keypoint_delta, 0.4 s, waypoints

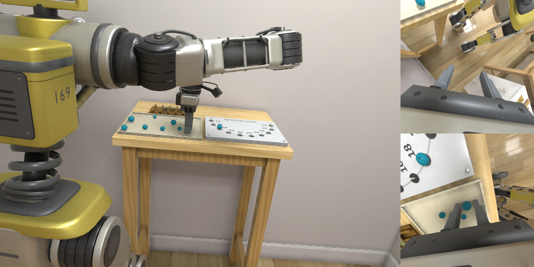R -9 339 871, 0 100 0, -9 0 -100, 30. L -410 253 952, 5 88 -47, -68 -32 -66, 60. Base. Camera 358, 3 38 93, 100 -9 0

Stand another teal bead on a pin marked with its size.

R501502500498500500498500500 L500500500 B500500500
